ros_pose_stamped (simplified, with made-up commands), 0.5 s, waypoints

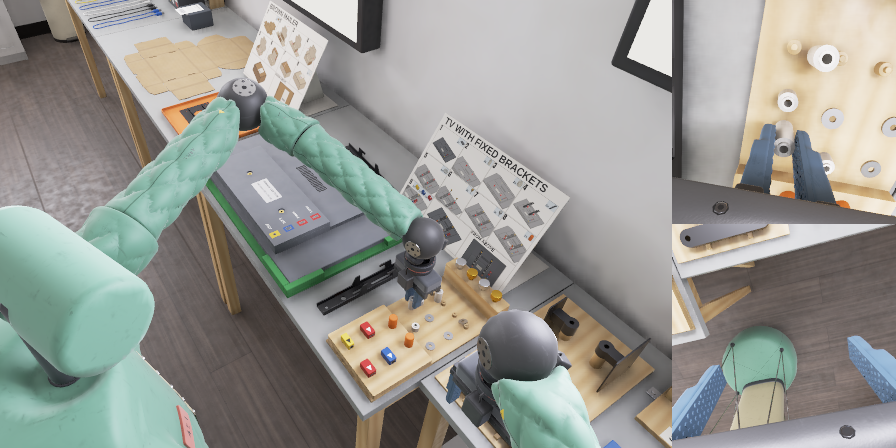R 519 -295 288, 0 0 -100, 0 -100 0, 110. L 727 79 37, 0 0 -100, 0 -100 0, 17. Camera 161 -462 1019, 39 61 -69, 84 -54 0
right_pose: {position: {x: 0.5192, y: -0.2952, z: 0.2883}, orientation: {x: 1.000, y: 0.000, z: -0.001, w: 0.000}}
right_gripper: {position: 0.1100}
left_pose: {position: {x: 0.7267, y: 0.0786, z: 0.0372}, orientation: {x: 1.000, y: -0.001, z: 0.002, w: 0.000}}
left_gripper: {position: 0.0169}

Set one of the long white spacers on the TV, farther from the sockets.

right_pose: {position: {x: 0.5187, y: -0.2951, z: 0.2891}, orientation: {x: 1.000, y: 0.000, z: -0.001, w: 0.001}}
left_pose: {position: {x: 0.7333, y: 0.1381, z: 0.1027}, orientation: {x: 1.000, y: -0.001, z: 0.002, w: 0.000}}
left_gripper: {position: 0.0095}
